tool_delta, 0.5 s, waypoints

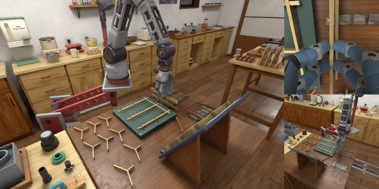R 117 458 791, 0 100 0, 77 0 63, 1, tips 18 -8 146, 18 9 146, -18 8 146, -18 -9 146. Base. Camera 1335, -1 50 86, 100 2 0

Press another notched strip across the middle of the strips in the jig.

R492378503500500500499t500512494i500482491m500481490r500518491 B500500500
